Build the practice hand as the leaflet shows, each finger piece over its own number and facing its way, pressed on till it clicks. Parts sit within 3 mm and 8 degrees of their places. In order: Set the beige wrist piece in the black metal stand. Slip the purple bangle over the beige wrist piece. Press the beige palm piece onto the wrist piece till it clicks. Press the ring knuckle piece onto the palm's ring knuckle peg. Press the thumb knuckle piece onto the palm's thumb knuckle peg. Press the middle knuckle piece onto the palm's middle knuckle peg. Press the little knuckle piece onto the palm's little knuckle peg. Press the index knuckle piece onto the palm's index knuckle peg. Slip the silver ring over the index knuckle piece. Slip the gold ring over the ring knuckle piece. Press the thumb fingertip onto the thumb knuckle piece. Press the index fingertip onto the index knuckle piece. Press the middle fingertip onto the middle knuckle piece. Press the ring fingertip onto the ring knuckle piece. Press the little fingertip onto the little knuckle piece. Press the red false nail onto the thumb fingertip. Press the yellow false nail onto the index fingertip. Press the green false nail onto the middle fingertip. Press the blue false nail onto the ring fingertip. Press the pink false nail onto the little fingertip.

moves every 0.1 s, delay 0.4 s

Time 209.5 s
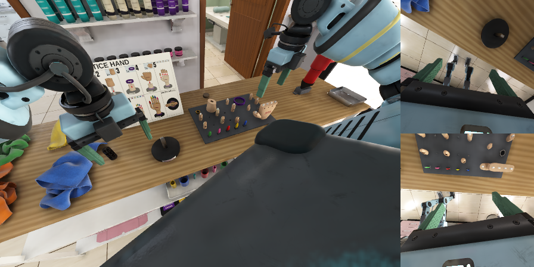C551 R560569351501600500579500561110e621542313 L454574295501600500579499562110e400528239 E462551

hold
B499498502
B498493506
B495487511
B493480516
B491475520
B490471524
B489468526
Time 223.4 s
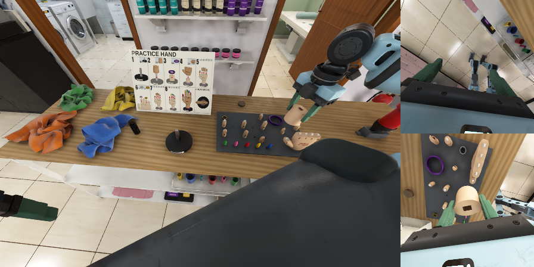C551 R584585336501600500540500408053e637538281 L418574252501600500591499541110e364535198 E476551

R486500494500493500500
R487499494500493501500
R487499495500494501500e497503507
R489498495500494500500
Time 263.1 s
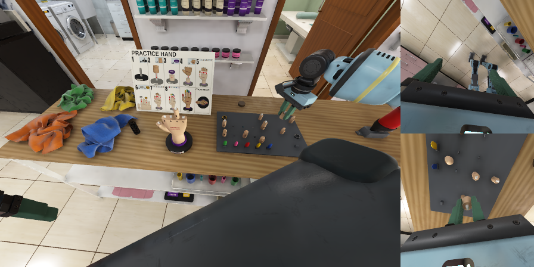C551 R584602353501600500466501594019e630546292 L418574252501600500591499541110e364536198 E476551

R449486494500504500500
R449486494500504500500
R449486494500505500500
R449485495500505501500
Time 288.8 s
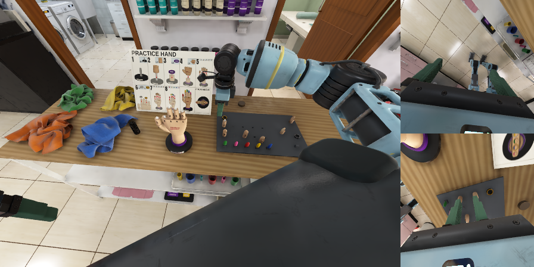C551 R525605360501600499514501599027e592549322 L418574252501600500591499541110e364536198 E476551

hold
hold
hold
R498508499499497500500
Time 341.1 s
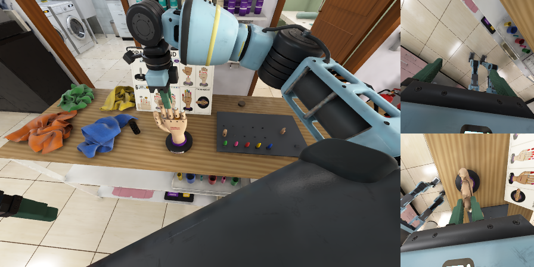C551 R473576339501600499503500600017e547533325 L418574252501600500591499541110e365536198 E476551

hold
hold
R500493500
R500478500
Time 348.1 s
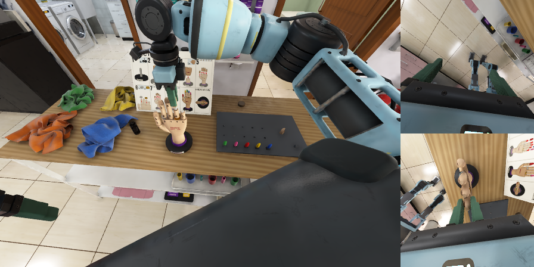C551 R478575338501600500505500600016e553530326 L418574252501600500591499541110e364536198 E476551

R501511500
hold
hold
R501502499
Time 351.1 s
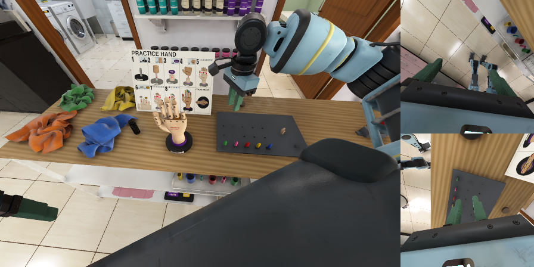C551 R535584344501600500456501590025e607539314 L418574252501600500591499541110e364536198 E476551

R548519505500487499500
R548520505500488500500
R549520505500488500500
R549519505500487500500
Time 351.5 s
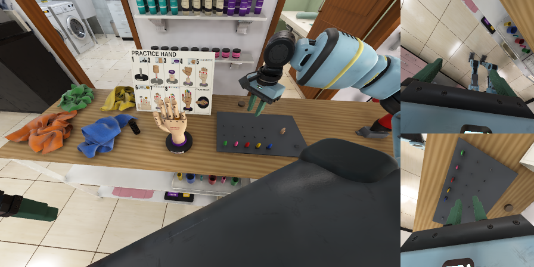C551 R554592346500600500441500581025e619542305 L418574252501600500591499541110e364536198 E476551

R548519505500487500500
R547520505500487500500
R540523505501489500500
R525527503501494500500
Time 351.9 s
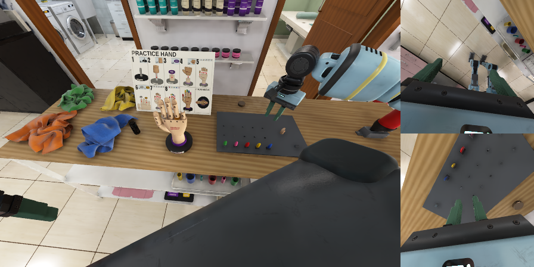C551 R578601348501600499425501566025e631544291 L418574252501600500591499541110e364536198 E476551

R512522501500497499500
R504510500
R500502500
hold
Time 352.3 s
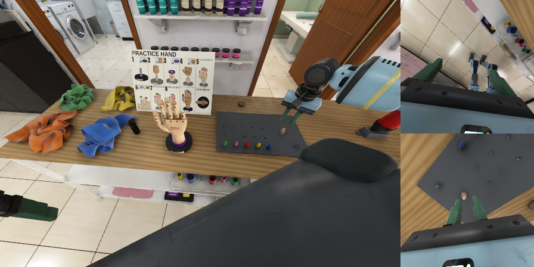C551 R597611350501600500415501552025e635544285 L418574252501600500591499541110e364536198 E476551

hold
R500508500
R499516500500499500500
R500521500
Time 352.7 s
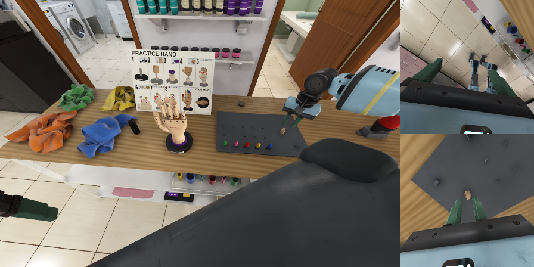C551 R599615350501600500414501551025e635545285 L418574252501600500591499541110e364536198 E476551

R500520501
R500515500
R500509500
hold
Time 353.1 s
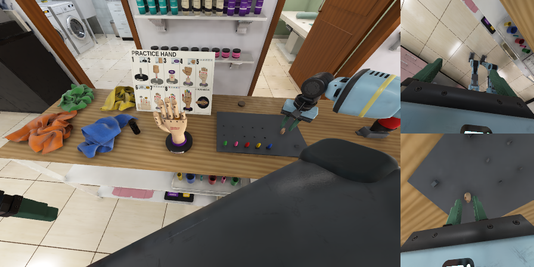C551 R599621350501600499413502550025e634546286 L418574252501600500591499541110e364536198 E476551

hold
R500500500500500501474
hold
hold
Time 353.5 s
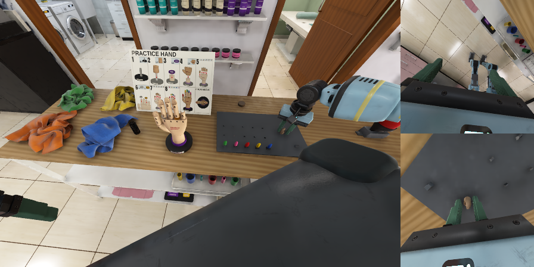C551 R599626350501600499413502550025e634546287 L418574252501600500591499541110e364536198 E476551

hold
hold
hold
R499483500
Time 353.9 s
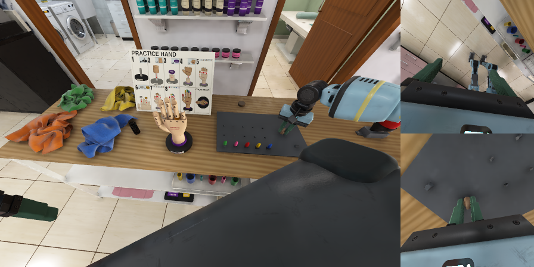C551 R599626350501600499413501550015e634546287 L418574252501600500591499541110e364536198 E476551

R496466499
R485459497500504500500
R471461497500508500500
R459468496499511500500
R453476495499513500500
R451479495500514500500
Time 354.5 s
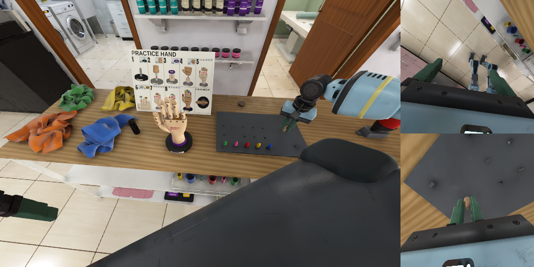C551 R597616350501600500414501551015e635545285 L418574252501600500591499541110e364536198 E476551

R450479494500513500500
R450479494499513500500e479498527
R450479495499514500500
R450478495500514500500
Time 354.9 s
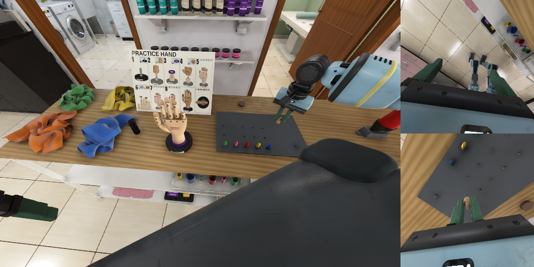C551 R579603348501600500424500566015e630545293 L418574252501600500591499541110e364536198 E476551

R451479494500513500500
R451479494500513500500
R450479495500514500500
R450479495500514500500
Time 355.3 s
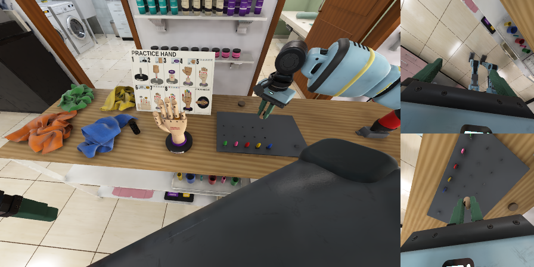C551 R557593346501600500440501580015e619544306 L418574252501600500591499541110e364536198 E476551

R450479495500514500500e459488522
R450478495500514501500
R451478495500513501500
R451479494500513500500e454485513
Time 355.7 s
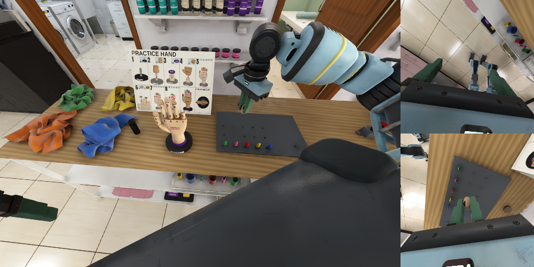C551 R537585344501600500455500589015e607543315 L418574252501600500591499541110e364536198 E476551

R450479494500513500500e453477509
R450479495500514500500e454475505
R452481495500513500500e454480502
R458485495501511501500
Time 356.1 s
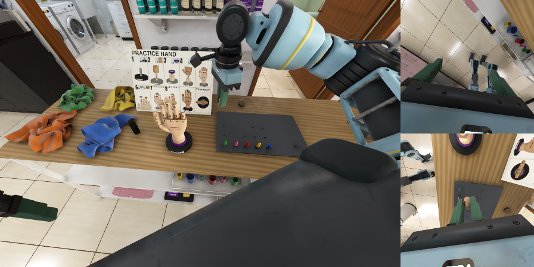C551 R512574341500600499477501597015e582536325 L418574252501600500591499541110e364535198 E476551

R467492496501509501500
R482498499500505500500
hold
hold
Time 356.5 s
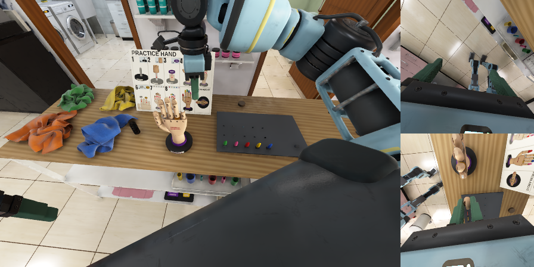C551 R490566339501600499497501600015e562527326 L418574252501600500591499541110e365535198 E476551

R501500500
R500502499
R500511500
R500522500
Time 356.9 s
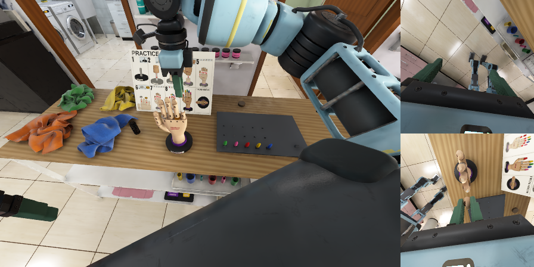C551 R484564338501600500504500600015e557527326 L418574252501600500591499541110e364536198 E476551

R500528500500499501500
R501529500
R501521500
R500512500
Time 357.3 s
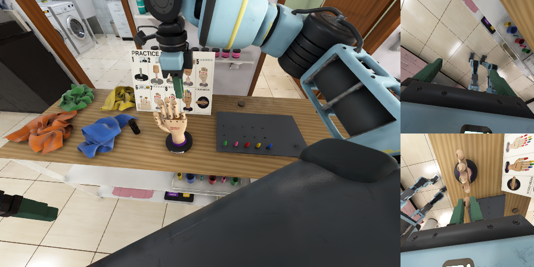C551 R484568338501600500504500600015e558529326 L418574252501600500591499541110e364536198 E476551

R499507500
R500508500
R500509500
R500511500
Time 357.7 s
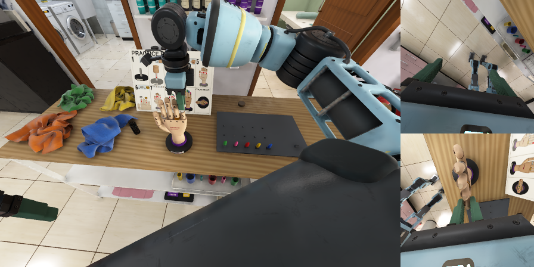C551 R484578338500600500503500600015e559535327 L418574252501600500591499541110e364536198 E476551

R500510500
hold
R500502500
R500498500
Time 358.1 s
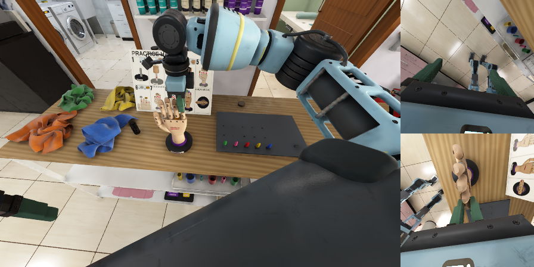C551 R484580338500600500503500600015e559536327 L418574252501600500591499541110e364536198 E476551

Re501494499
hold
hold
R500498500
R500498500500500500510
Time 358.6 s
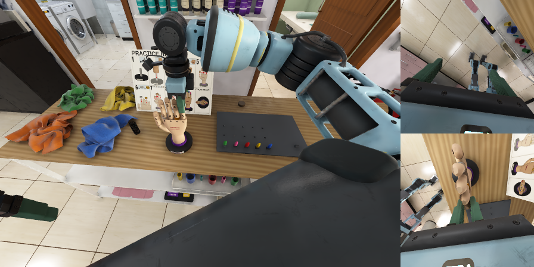C551 R484581338500600500503500600015e559535327 L418574252501600500591499541110e364535198 E476551

R500498499500500500508
hold
hold
R500498500
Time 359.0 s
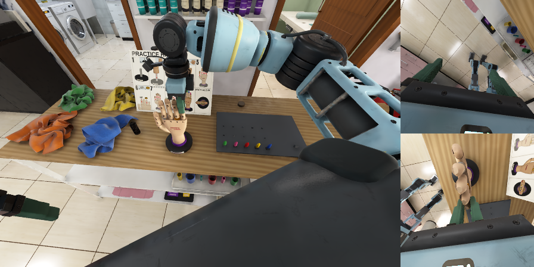C551 R484581338500600500503500600015e559535327 L418575252501600500591499541110e364536198 E476551

R500485500
R503473500
R516477498
R530490497500501500500
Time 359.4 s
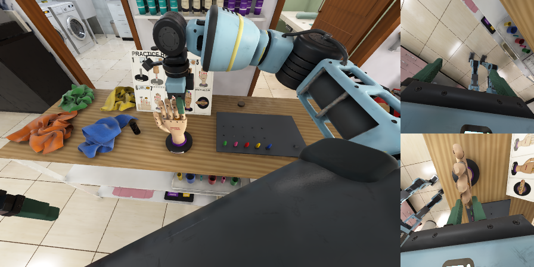C551 R484581338500600500503500600023e559535327 L418575252501600500591499541110e364536198 E476551

R539508496
R541523496500501500497
R541529496
R541529495e542513492
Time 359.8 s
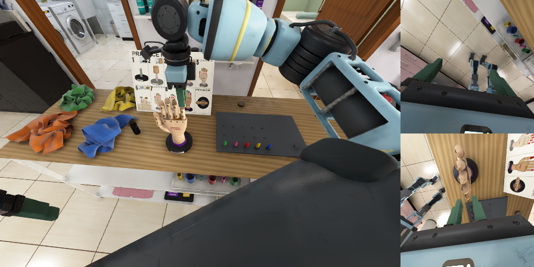C551 R489572338500600500503500600023e566531327 L418575252501600500591499541110e365536198 E476551

R541529495500501499500
R541529495
R541529495499501500500
R541530495499501500500
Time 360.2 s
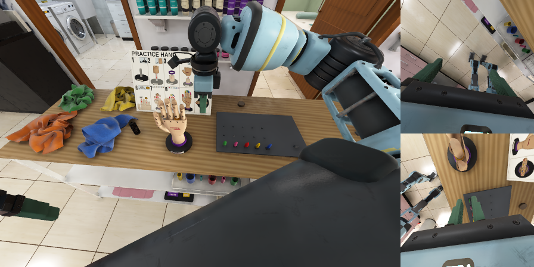C551 R506581336500600500504500600020e585538324 L418575252501600500591499541110e364536198 E476551

R541529495
R541528495500501500500
R541529495
R540529495500501500500
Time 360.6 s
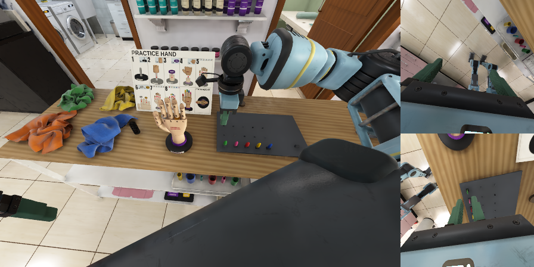C551 R525593333500600500506500600020e603543317 L418574252501600500591499541110e364536198 E476551

R531527496
R521524498e512502487
R510515499e506498494
Re501498499
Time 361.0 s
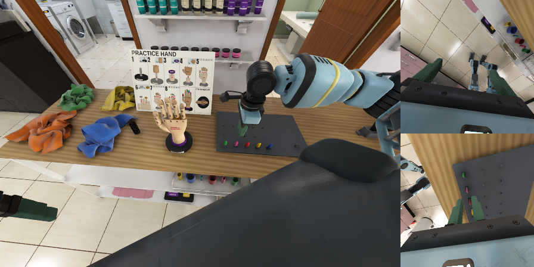C551 R544606331500600500507500600020e618547306 L418574252501600500591499541110e364536198 E476551

R500500500
hold
hold
hold
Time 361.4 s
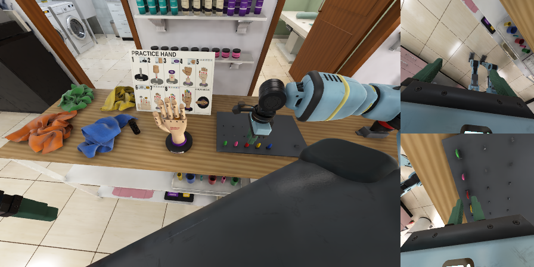C551 R551615330500600500507500600020e622548302 L418574252501600500591499541110e364536198 E476551

R500510500
R500519500
R500518500
R500512501
hold
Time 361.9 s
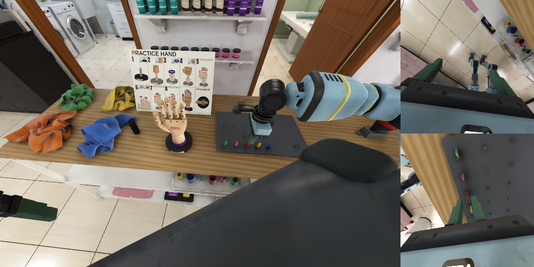C551 R551615330500600500507500600020e622548302 L418574252501600500591499541110e364536198 E476551

R500501500
R500500499500500500480
hold
R500500500
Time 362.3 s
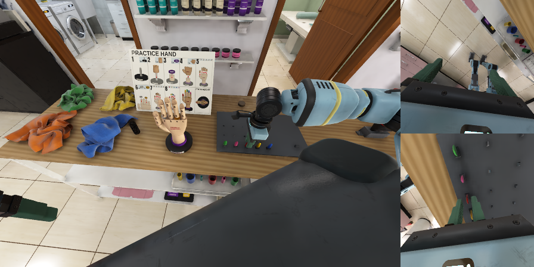C551 R551622330500600500507500600020e621550303 L418574252501600500591499541110e364536198 E476551

hold
hold
hold
R500483500
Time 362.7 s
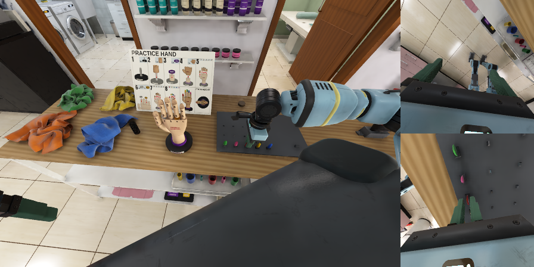C551 R551622330500600500507500600003e621550303 L418574252501600500591499541110e364535198 E476551

R500465500
R500454500
R497451500
R486453501
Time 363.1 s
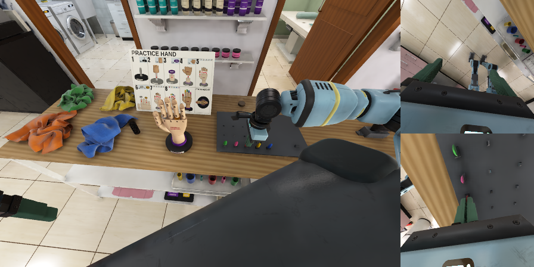C551 R551619330500600500507500600002e622549302 L418574252501600500591499541110e364536198 E476551

R475458502
R464467503e468487527
R456474504
R453476504500499500500
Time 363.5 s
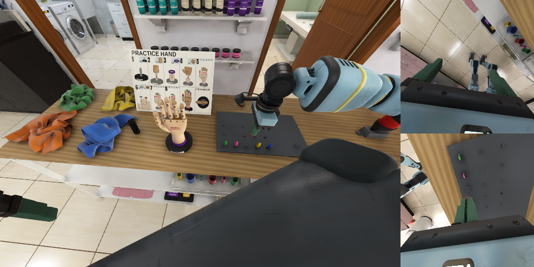C551 R549598330500600500508500600002e621544304 L418574252501600500591499541110e364536198 E476551

R453477504
R453477504
R453477504
R453477503e455484514
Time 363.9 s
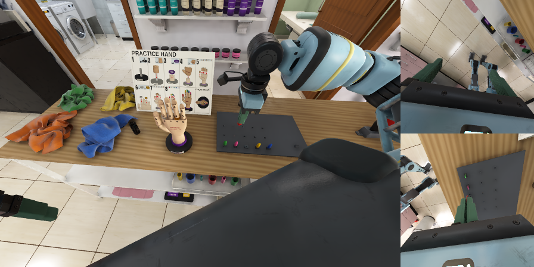C551 R533587332500600500507500600002e610540313 L418574252501600500591499541110e364536198 E476551

R453477504
R453477504500499500500
R453477504
R453477504
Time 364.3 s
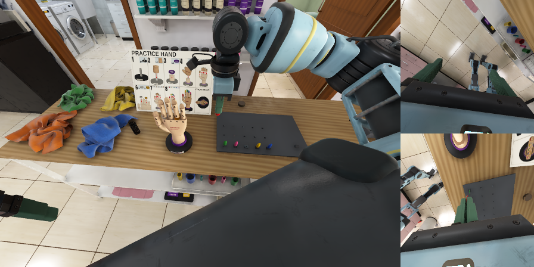C551 R509575334500600500507500600002e584534324 L418574252501600500591499541110e364536198 E476551

R453477503e453478496
R453477503e453473490
R453477504501499501500e452476487
R453483504
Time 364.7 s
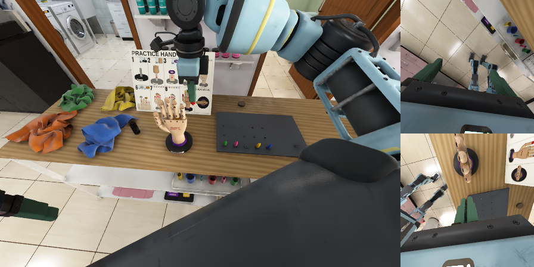C551 R488565335501600499506501600002e562528326 L418574252501600500591499541110e364536198 E476551

R455490504
R470509503
R486523502
R496519501
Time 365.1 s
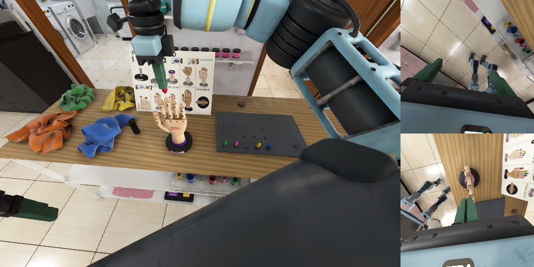C551 R467555337501600499505501600002e540518321 L418574252501600500591499541110e364536198 E476551

hold
hold
R500500500
R500502501
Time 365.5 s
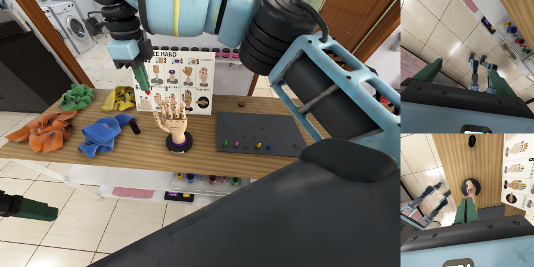C551 R459561337500600500505500600002e532521319 L418574252501600500591499541110e364536198 E476551

R501514501499500500500
R500527500
R500535500e504517506
R500536500e504515505
